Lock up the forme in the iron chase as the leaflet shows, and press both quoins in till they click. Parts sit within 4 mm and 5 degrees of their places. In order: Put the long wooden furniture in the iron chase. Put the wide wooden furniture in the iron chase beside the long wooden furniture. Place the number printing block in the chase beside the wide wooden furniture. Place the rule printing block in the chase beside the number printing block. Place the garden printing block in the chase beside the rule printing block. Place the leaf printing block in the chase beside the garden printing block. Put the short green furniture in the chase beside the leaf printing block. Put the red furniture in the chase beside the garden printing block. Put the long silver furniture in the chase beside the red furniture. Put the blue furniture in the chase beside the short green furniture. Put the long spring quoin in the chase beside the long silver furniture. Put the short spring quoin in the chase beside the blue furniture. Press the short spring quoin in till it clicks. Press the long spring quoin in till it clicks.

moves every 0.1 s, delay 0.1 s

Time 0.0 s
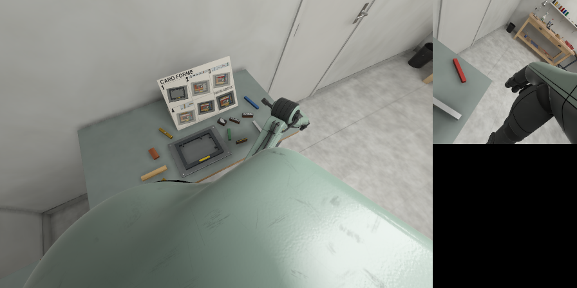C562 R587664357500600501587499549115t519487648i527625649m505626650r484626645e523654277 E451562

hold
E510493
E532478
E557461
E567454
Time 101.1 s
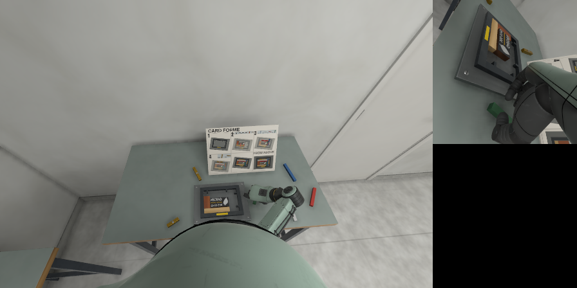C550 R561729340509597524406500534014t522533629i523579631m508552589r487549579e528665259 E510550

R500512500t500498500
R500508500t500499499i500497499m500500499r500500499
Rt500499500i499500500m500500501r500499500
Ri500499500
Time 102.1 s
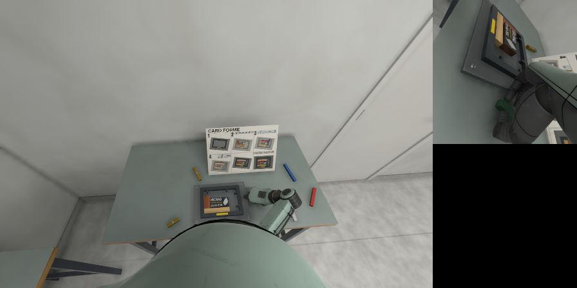C550 R561733340509597524406500534007t522537629i524574631m508552590r487548580e528664260 E510550

Rt500502500i501495500
Ri501495500
Rt500499499i500499499m500500499
Rt500502498i500498498m500500497r500500497
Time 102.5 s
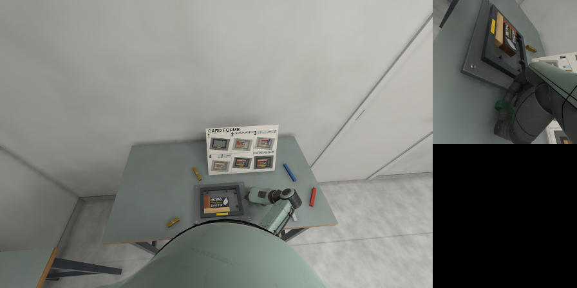C550 R561733340509597524406500534004t522539629i524571631m508552590r487548580e528664260 E510550

R500498500t501505497i501495497m500499496r500500496
R500495500t501506497i501495497m500500496
R499491500t501507498i501493498m500500496r500500496
R499488500m500500496
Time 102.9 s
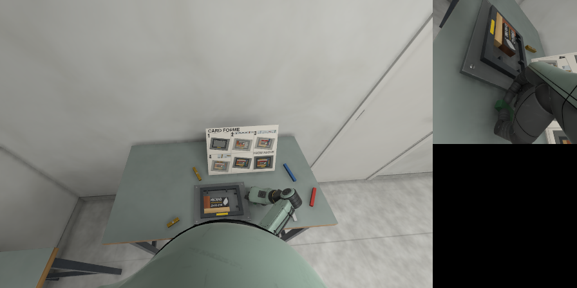C550 R561732340509597524406500534003t523539628i525570630m508552586r487549576e528664260 E510550

R500486500m500500496r500500497
R500486500t500507497m500500496r500501497
R500489500i501493496m500500496r500501497
hold
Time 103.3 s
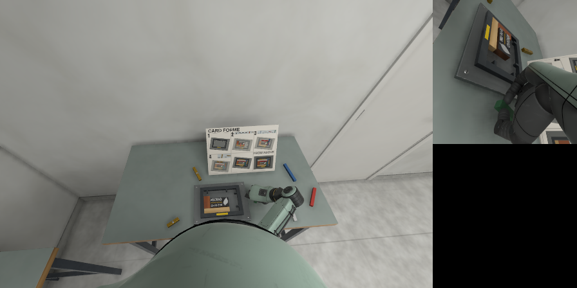C550 R561726340509597524406500534003t522539628i524569631m508552581r487549572e527665259 E510550

Rt501507497m500501497r500501497
hold
hold
R497492499501499499500m500501498r500501498
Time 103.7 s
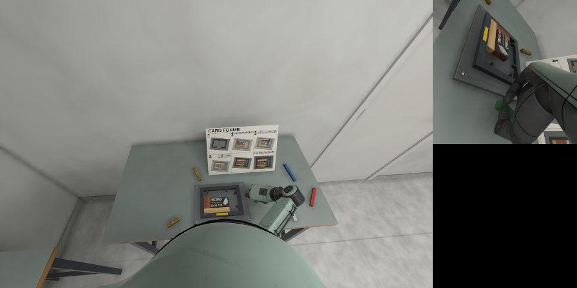C550 R561725340509597524406500534003t522539628i524569631m508553577r487550569e527665259 E510550

R493484497502497499500
R481482493503494498500
R469483490503491497500
R461485488502488498500
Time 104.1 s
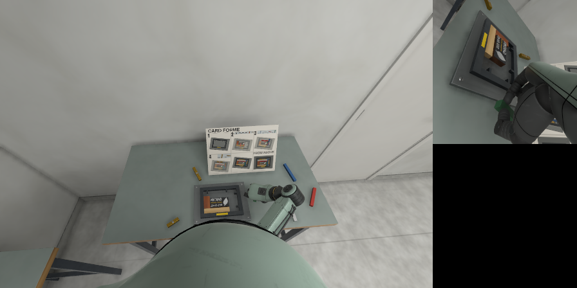C550 R555719338510596528404501528004t522539628i524569631m508554575r487551567e521666254 E510550

R458488487500486499500
R459492487498485501500
R461497489495485504500
R467504491493487506500
